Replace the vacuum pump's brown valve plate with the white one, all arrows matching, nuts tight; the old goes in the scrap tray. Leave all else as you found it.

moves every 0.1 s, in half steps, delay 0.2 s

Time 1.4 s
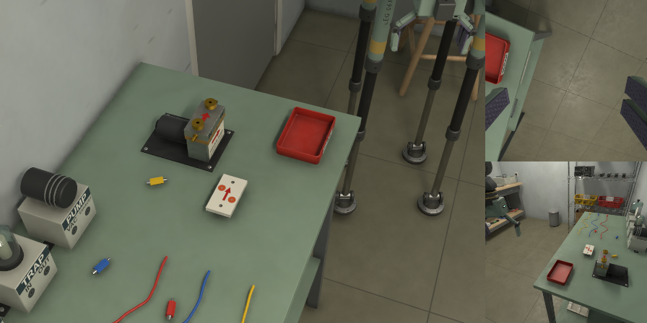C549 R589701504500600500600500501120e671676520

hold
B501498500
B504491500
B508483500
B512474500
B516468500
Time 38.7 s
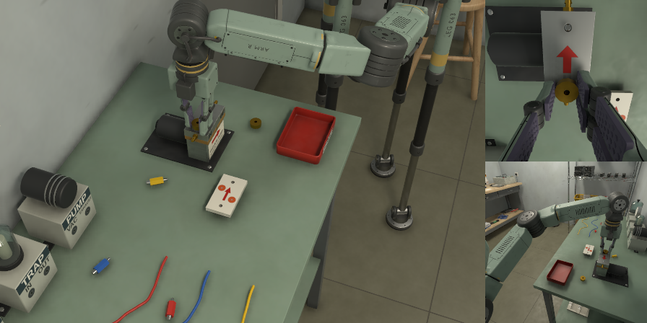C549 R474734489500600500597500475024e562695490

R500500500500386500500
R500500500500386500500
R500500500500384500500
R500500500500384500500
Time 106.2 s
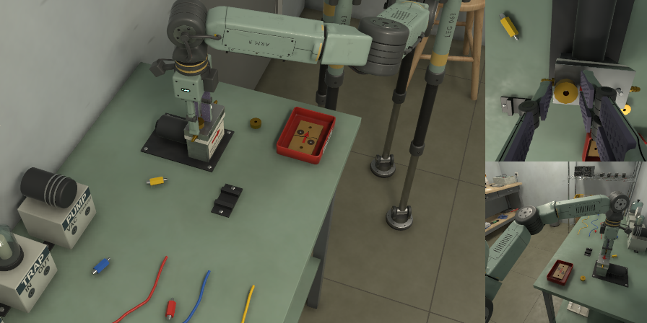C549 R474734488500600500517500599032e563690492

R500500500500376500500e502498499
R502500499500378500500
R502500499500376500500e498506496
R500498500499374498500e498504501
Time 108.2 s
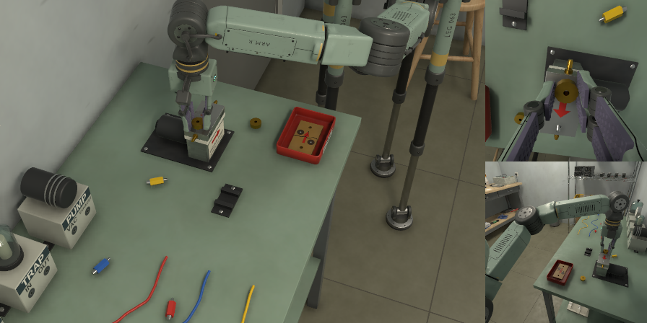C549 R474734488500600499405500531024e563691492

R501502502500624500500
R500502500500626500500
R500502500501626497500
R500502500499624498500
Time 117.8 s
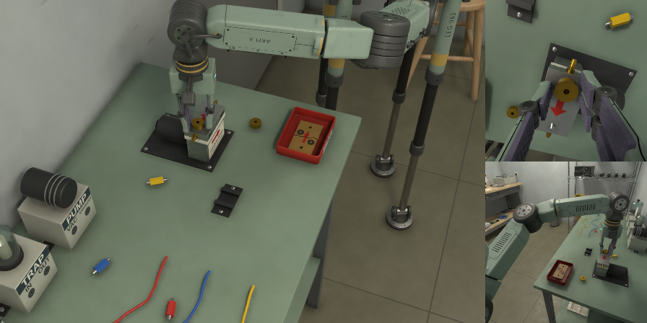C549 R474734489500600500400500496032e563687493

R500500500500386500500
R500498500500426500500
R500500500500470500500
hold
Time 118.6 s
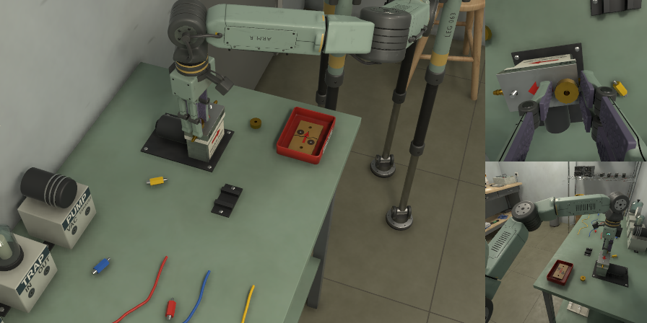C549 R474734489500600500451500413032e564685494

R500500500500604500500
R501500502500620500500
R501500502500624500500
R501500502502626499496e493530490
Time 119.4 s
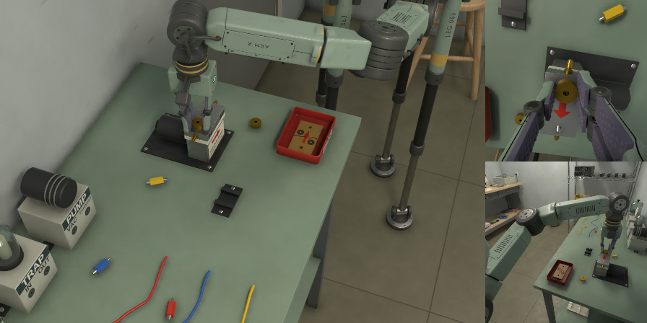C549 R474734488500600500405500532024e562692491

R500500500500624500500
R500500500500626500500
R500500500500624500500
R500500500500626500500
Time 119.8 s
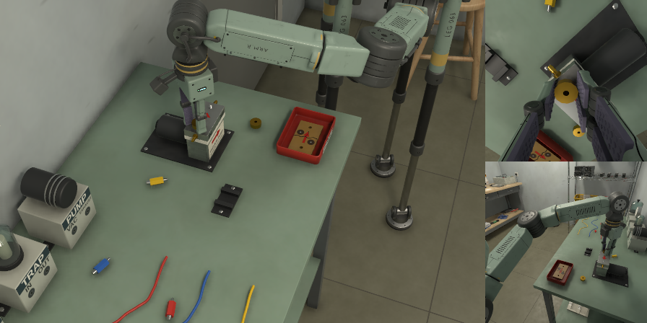C549 R474734488500600500465500594024e562696490

R500500500500626500500
R500500500500626500500e500500500
R500500500500622500500e501492502
R500500500500622500500
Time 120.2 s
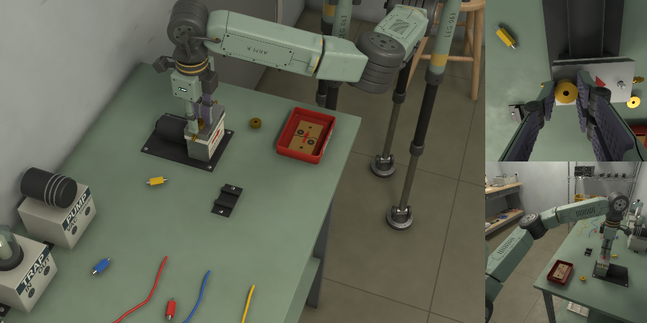C549 R474734489500600500552500585024e561698490

R500500500500622500500
R500500500500624500500
R498500501500624500500e499490503
R498500501500624500500
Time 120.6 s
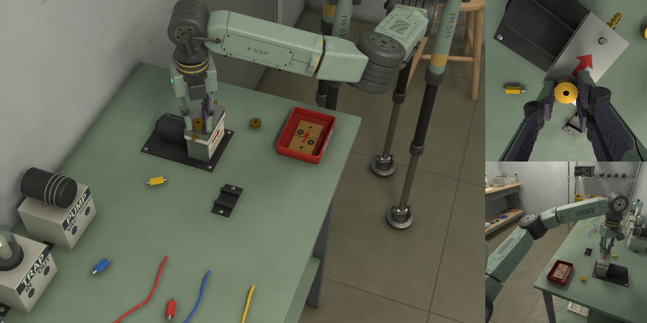C549 R474734489500600500599500513024e561699490

R498500501500622500500
R498500501500624500500
R498500501500614500510
R498500501500558500509
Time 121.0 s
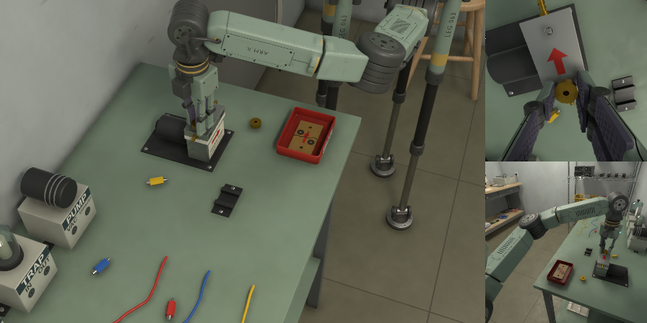C549 R474734489500600500572500431024e561698490

R500500500500494500500
R502500499500434500500
R500500500500396500500
R500500500500380500500
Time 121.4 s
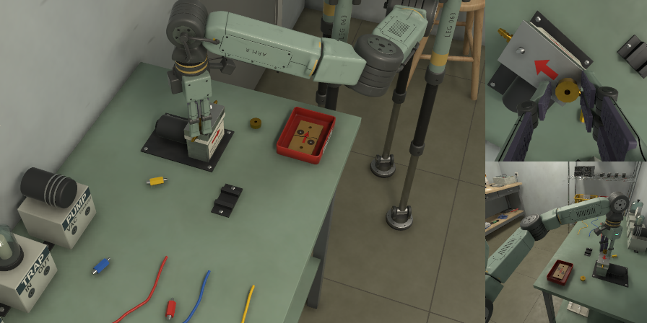C549 R474734489500600500536500407034e560700489

R500500500500378500500
R499500498500376500500
R500500500500378500500
R500498500500374500500
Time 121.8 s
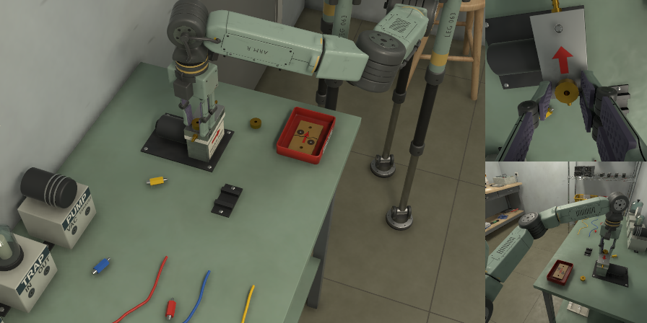C549 R474734489500600500593500462033e561697490

R500500500500376500500
R499500498500376500500
R500500500500374500500
R500500500500374500500
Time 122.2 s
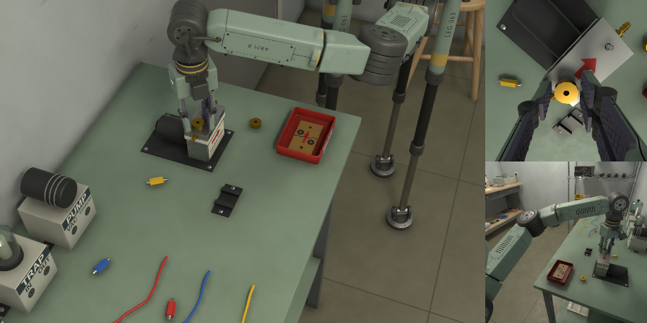C549 R474734489500600500588500548033e562694491

R502500499500378500500
R500500500500378500500
R500500500500376500500
R500498500500376500500
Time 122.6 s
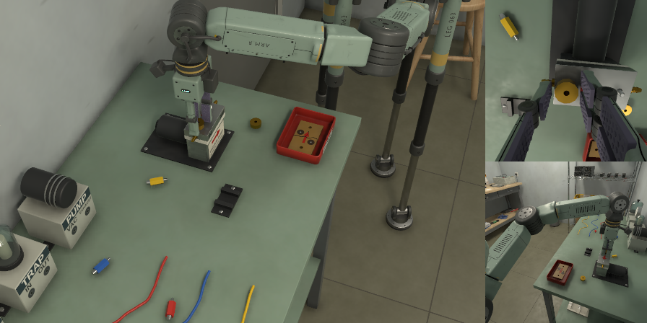C549 R474734488500600500517500599033e563690492

R501500502500378500500e501496502
R502500499500378500500
R500500500500378500500e498508496
R500498500500374500500
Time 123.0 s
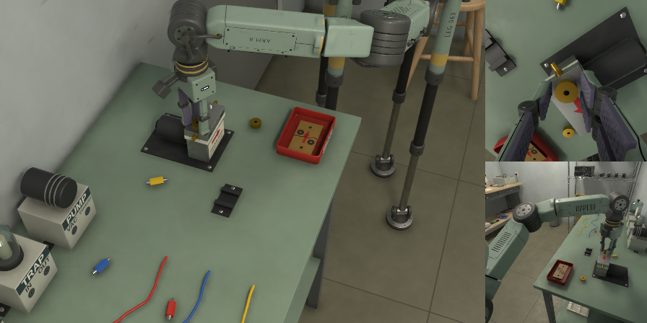C549 R474734488500600500433500575033e563687493

R501502502500378500500
R500500500500378500500e500502500
R500500500500376500500
R500500500500376500500
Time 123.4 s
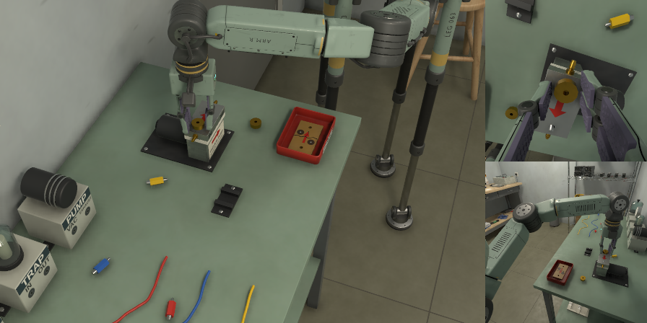C549 R474734488500600500400500496033e564686494

R501498502500382500500e501484506
R499498503500424500500
R500502500500472500500
R499502498500496500500
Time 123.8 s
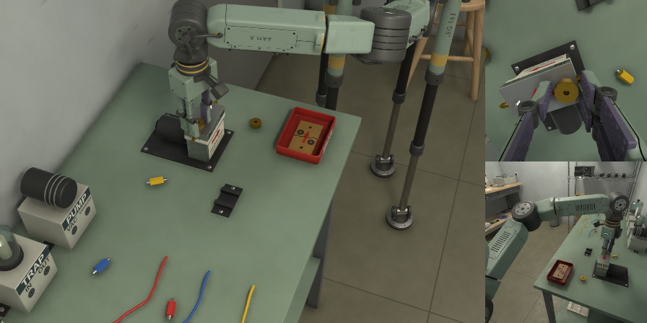C549 R474734489500600500440500420033e564685494

R500500500
R500500500500504500480
R500500500500518500500
R500500500500536500500
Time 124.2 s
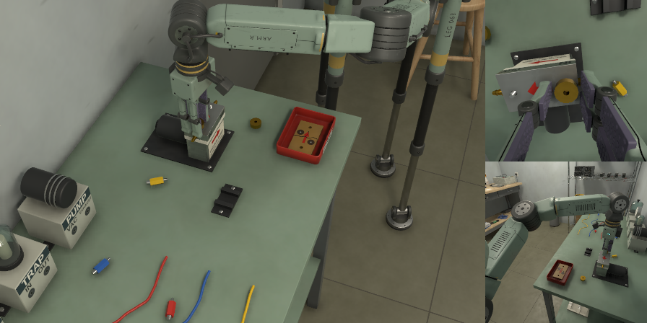C549 R474734489500600500451500413033e564685494

R500500500500568500500
R500500500500598500500
R500500500500614500500
R500500500500614500500
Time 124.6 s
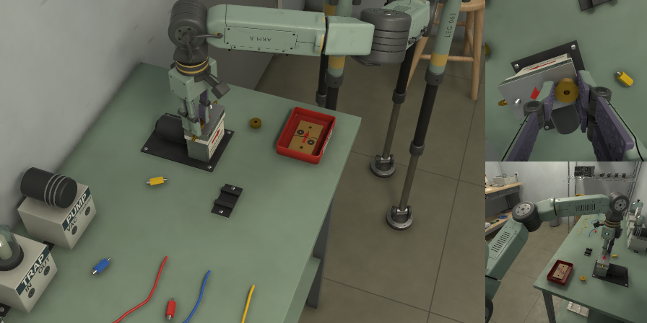C549 R474734489500600500429500429025e564686494

R499500498500614500500
R499500498500616500500
R499500498500616500500
R499500498500612500500
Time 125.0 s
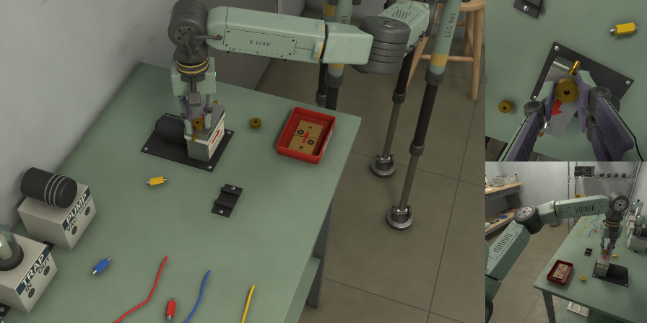C549 R474734489500600500400500504024e563690492

R497500499500614500500
R497500499500616500500
R498500501500616500500
R498500501500616500500
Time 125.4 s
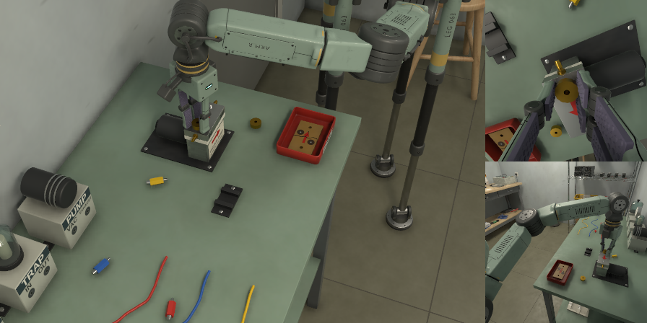C549 R474734488500600500436500576024e562694491

R498500501500618500500
R498500501500614500500
R498500501500600500500
R498500501500584500500
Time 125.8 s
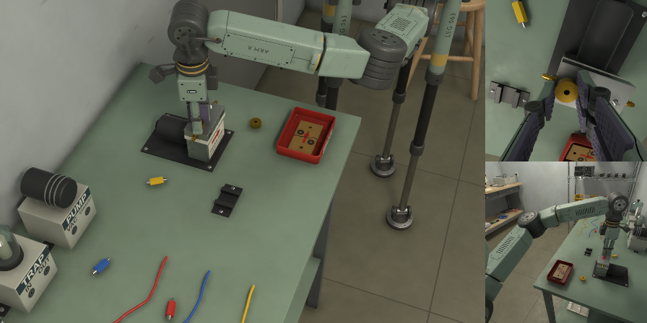C549 R474735488500600500514500599024e562696490

R498500501500562500500
R498500501500548500500
R498500501500540500500
R499500503500538500500
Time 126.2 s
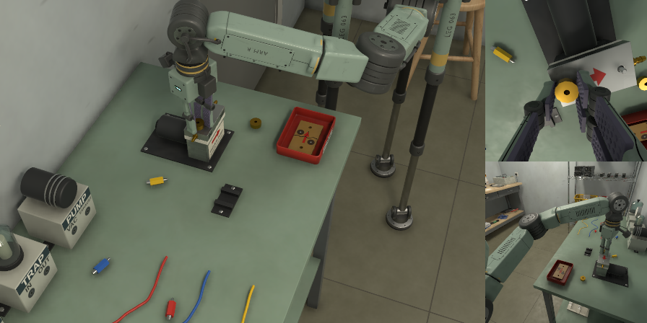C549 R474735488500600500569500573024e561698490

R499500503500538500500
R499500503500538500500e503486503
R499500503500538500500
R501500502500538500500
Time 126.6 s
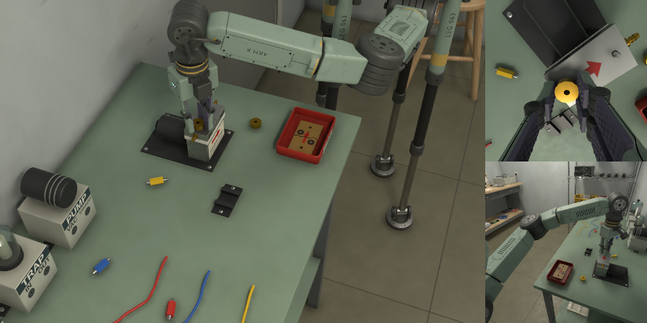C549 R474735488500600500587500550024e561699489

R501500502500538500500
R501500502500538500500
R499500503500538500500
R499500503500538500500
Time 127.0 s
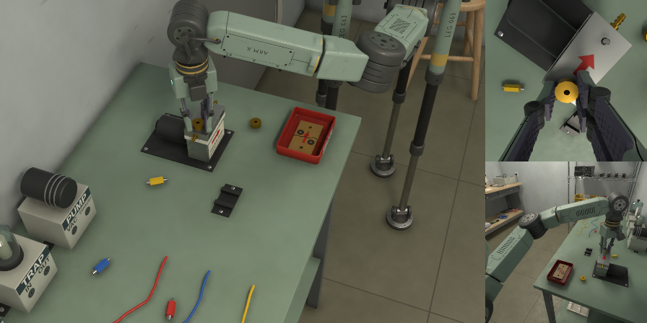C549 R474735488500600500597500524024e561698490

R501500502500538500500
R501500502500538500500
R501500502500530500500
R500500500500488500500
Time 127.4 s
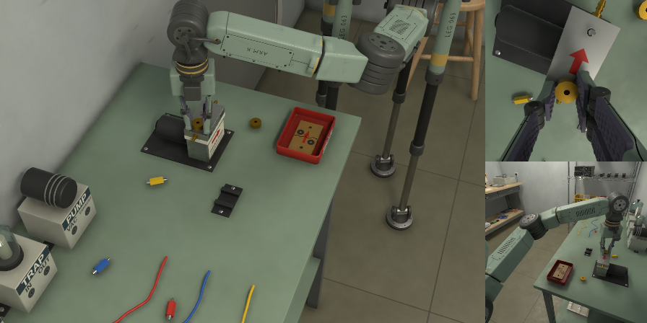C549 R474735488500600500600500498024e561698490

hold
hold
hold
hold
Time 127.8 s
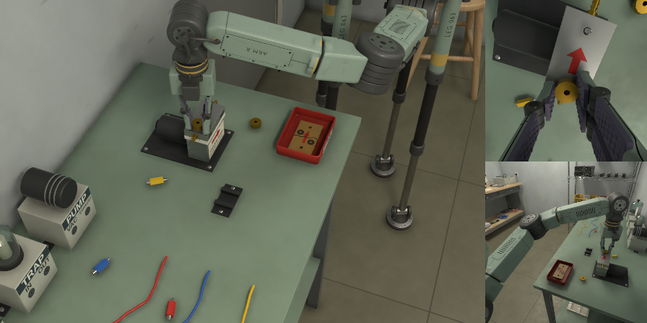C549 R474735488500600500600500495024e561698490

R500500500500512500500
R500500500500526500500
R501500502500534500500
R501498502500534500500
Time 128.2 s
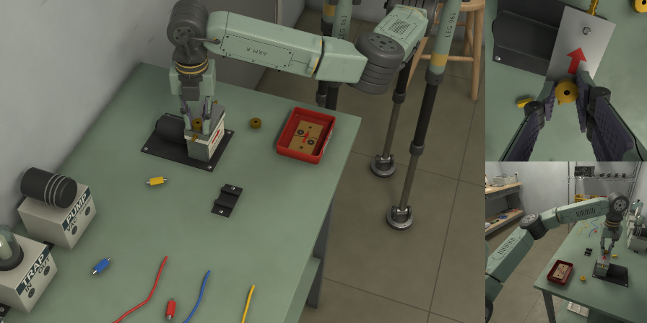C549 R474735488500600500600500491024e561698490

R500498500500522500500
hold
hold
hold
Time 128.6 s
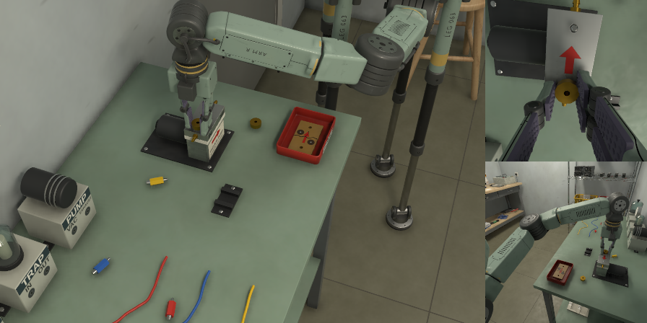C549 R474735489500600500596500473024e561699490

hold
R500498500500514500500
R500498500500524500500
R500498500501528502500e504492500
R500498500501528502500e510482502
R500498500500518500500
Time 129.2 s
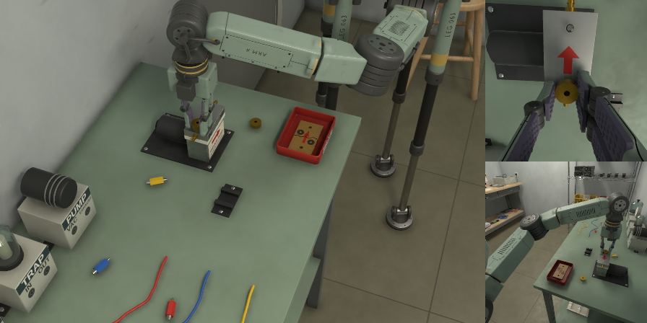C549 R474735489500600500594500466024e561699489

hold
hold
R499498498498512501500
R499498498498524501500
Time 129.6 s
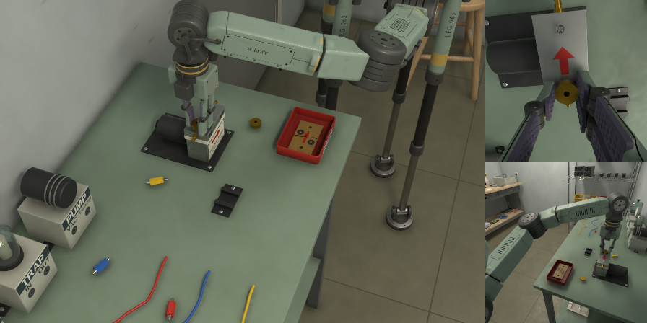C549 R474735489500600500589500454024e562697490

R499498498500528500500
R499498498500526500500
R497498499500518500500
hold
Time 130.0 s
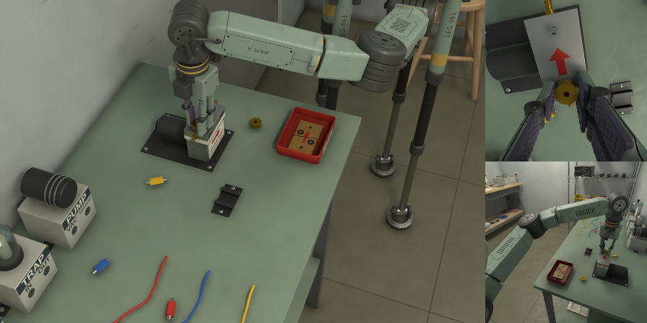C549 R474735489500600500583500444024e561697490

hold
R500500500500500500500
hold
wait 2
R500500500500500500515
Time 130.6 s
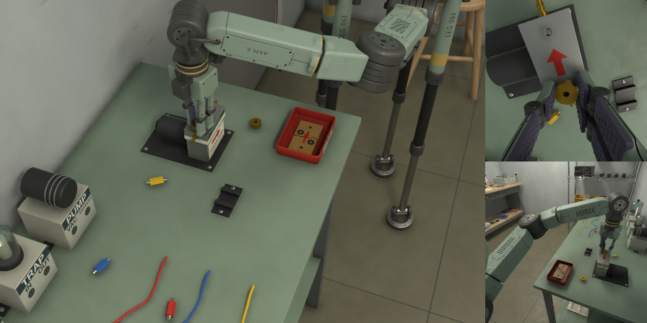C549 R474735489500600501579500439024e561698490

hold
hold
hold
hold
hold
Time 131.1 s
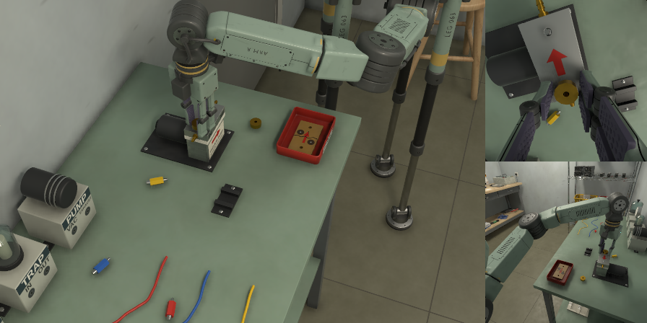C549 R474735489500600501579500439035e561698490

R500498500
R500480500498498501500
R501456502499490503506
R517448514499460503500
R537458529500428500500
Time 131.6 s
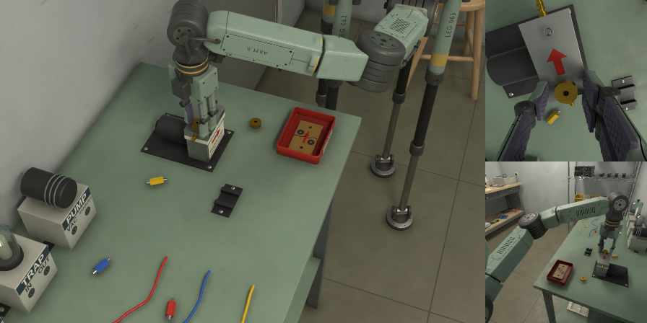C549 R474733489500600500579500439039e561697490

R553476540499406498500
R559496544500398500500
R559510544500392500500
R558518542502390499500
